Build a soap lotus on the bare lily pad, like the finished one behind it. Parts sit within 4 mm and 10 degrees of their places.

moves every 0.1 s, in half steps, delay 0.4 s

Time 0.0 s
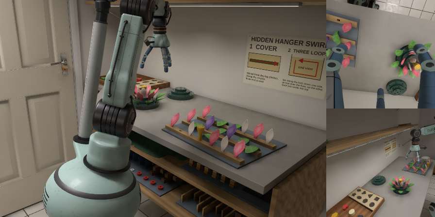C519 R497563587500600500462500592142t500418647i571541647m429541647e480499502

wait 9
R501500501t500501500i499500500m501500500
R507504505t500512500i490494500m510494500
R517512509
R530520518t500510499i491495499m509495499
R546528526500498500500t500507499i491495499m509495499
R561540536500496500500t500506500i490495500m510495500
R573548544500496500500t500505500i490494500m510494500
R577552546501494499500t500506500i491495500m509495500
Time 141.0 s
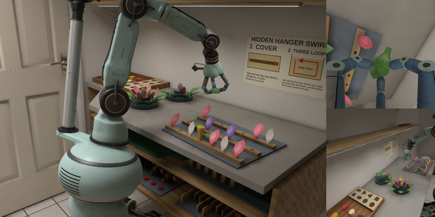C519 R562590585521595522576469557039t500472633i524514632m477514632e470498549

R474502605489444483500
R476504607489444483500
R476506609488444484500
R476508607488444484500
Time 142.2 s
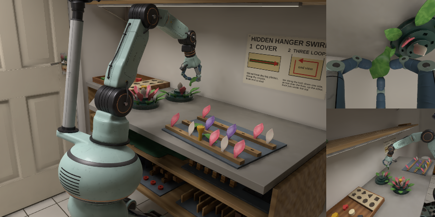C519 R547592653526593525459487590039t500472633i524514633m477514633e481508570

R478528597493468490500
R481528577497480494500
R488526552500492497500
R493528531501498499500
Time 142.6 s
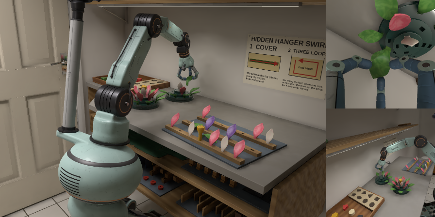C519 R541597676527593526425503566039t500472633i524514633m477514633e484519585

R496532517501498499500
R498524507
R499516501
R500506500
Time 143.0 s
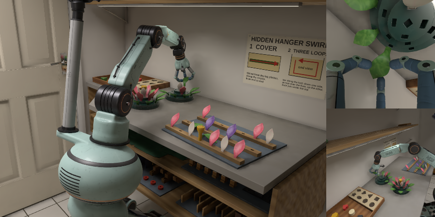C519 R537603693527593526416510553039t500472633i524514633m477514633e485531598

hold
hold
R501502501
R503506500501500501500
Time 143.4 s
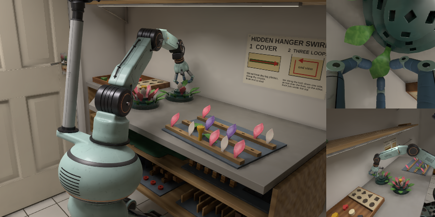C519 R537608695527592527415510552039t500472633i524514633m477514633e485534600

R504510502501500504500
R503510503
R501510504501500501500
R500508503
R500508503
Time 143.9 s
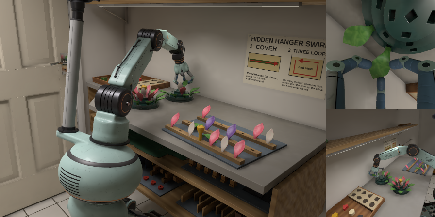C519 R537609696527592527415509552039t500472633i524514633m477514633e486534600

R500508503
R501508501
R501508499m502497499
R500510497
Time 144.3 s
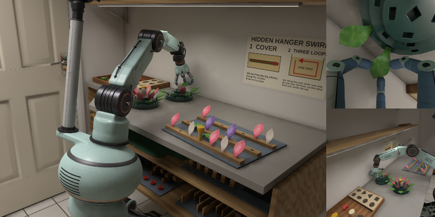C519 R537611696526592528415508552039t500472633i524514633m477514633e486535601

R500510500
R500510500
R500510500
R500508500
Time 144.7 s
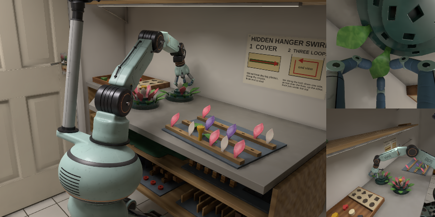C519 R538613697526592528415507552039t500472633i524514633m477514633e487536601

R500506500
hold
R500500500
hold
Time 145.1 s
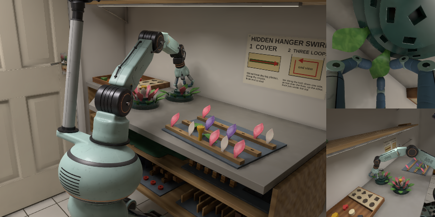C519 R538615696526592528415507552039t500472633i524514633m477514633e487537602

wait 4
Rt500504499i498497499m501498499
Rt500501500i500499500m500499500
Rt500498500i502501500m498501500
Rt500496500i504502500m497502500
Rt500496500i504502500m496503500
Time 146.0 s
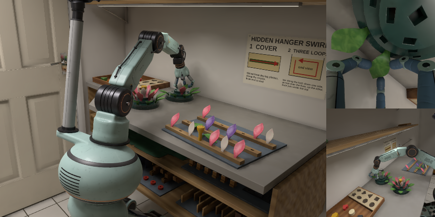C519 R538615696526592528415508552039t500472633i524514633m477514633e487537602

hold
Rm498501500
R500500497
R500498497
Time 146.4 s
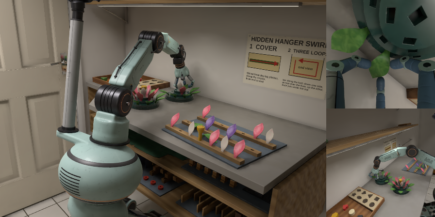C519 R538615696526592528415508552043t500470633i525515633m475514633e487537602

R499496499
R497490497
R495484494
R493478493
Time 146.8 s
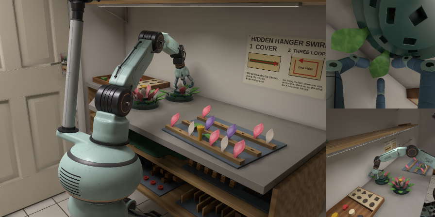C519 R538616696526592528415507552049t500467633i528516633m472516633e487536602

R492472491
R495468483
R496460463499502501500
R498450442498506504500t500501500i499500500
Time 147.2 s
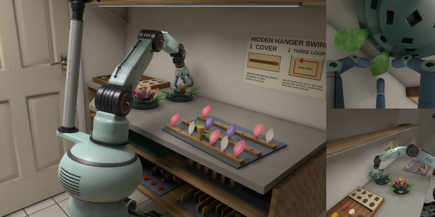C519 R537613695526592528415507552049t500467633i528516633m472516633e486535601

R503442418497510508500
R506442400497516511500
R509446389495520515500
R510450384494524520500
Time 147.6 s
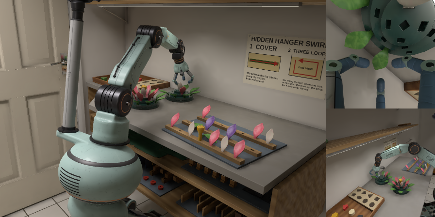C519 R536606691526593528415507553049t500467633i528516633m472516633e485529596

R510458384494526520500
R511464382492528518500
R512470377492528518500
R512478377491526517500
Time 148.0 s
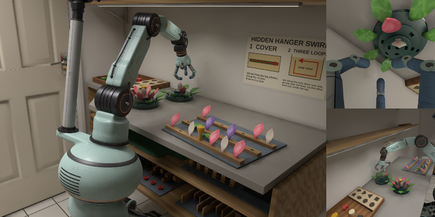C519 R537594670521595524421502562048t500468633i527516633m472516633e482515581

R512486375489528518500
R511492376488528516500
R511498373488528516500
R511504373487528515500
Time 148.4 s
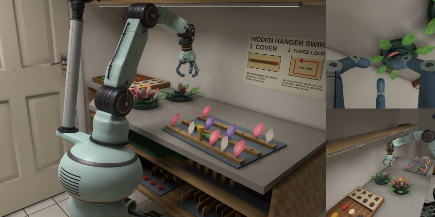C519 R539585640511598516438494578048t500468633i527516633m472516633e477504563

R512510377487528515500
R514518376487528515500
R514526379487528512500
R512532380485528511500
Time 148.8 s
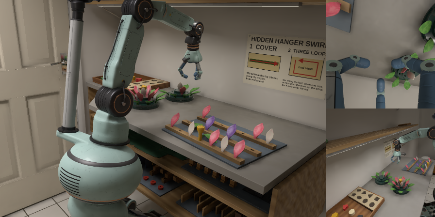C519 R540584616502600509454493588048t500468633i527516633m472516633e474501556

R512538380484526512500
R512546383484526512500
R512554386484524509500
R510556396487518507500
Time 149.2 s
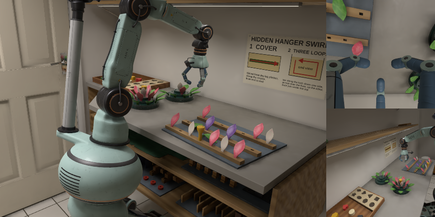C519 R542587589493600501474497596048t500468633i527516633m472516633e472499551

R508554411491512505500
R506550435
R500544462497502500500
R495536480
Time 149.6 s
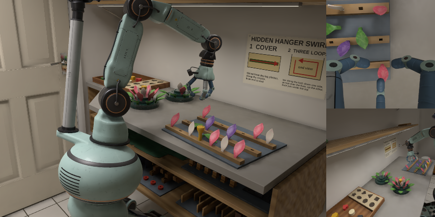C519 R544597564484599493493505600048t500468633i527516633m472516633e476500550

R496524493
R499514499
R500506500
hold
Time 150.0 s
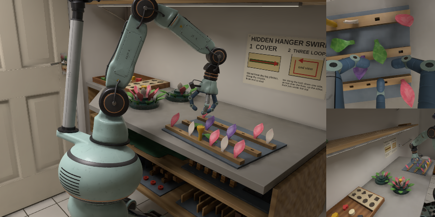C519 R544609549481598491499509600048t500468633i527516633m472516633e483502549

hold
R497516500496502498500
R494532503493504498500
R493532501494504500500
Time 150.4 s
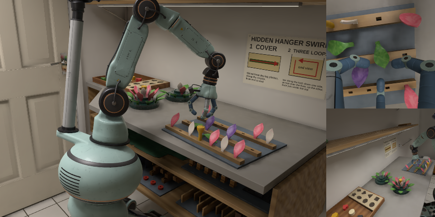C519 R544612548481598491498509600048t500468633i527516633m472516633e483502549

R494526497
R496522496
R497518497
R499514499
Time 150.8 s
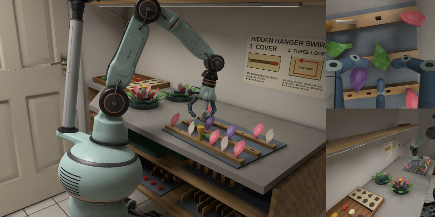C519 R543616548482598488500512599048t500468633i527516633m472516633e485503550

hold
R500502500
R500502500t500505500i495497500m505497500
Rt500511500i490494500m510494500
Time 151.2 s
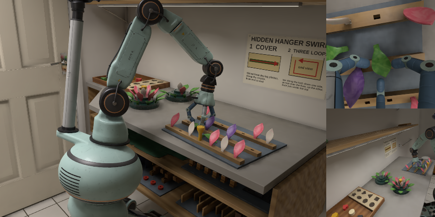C519 R542620547482597487501513599048t500468633i527516633m472516633e487503550

Ri494496500
Rt500503498i499499498m501499498
Rt500504496i495496496m503499496
Rm504499496
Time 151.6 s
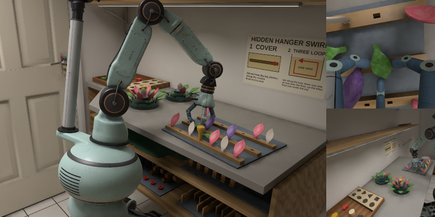C519 R542621547482598487501513599046t500469633i526516633m473516633e487504550

R499500501m504499498
R500496500
R500492500
R500484500
